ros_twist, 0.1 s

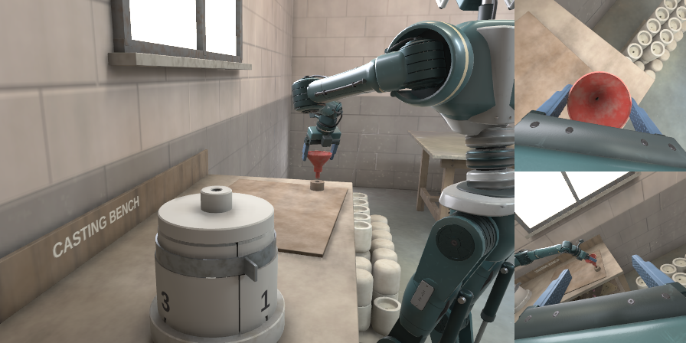R 278 -389 385, 82 52 -22, 48 -85 -20, 110. L 582 -28 136, 41 -19 -89, -42 -91 0, 95. Base. Camera -453 1074 434, 76 -60 -23, -62 -79 1

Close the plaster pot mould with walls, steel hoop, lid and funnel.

right_twist: {linear: {x: 0.000, y: 0.000, z: 0.000}, angular: {x: 0.00, y: 0.00, z: 0.00}}
right_gripper: {position: 0.110}
left_twist: {linear: {x: -0.038, y: 0.104, z: 0.052}, angular: {x: 0.00, y: 0.00, z: 0.27}}
left_gripper: {position: 0.085}
cmd_vel: {linear: {x: 0.000, y: 0.000}, angular: {z: 0.00}}
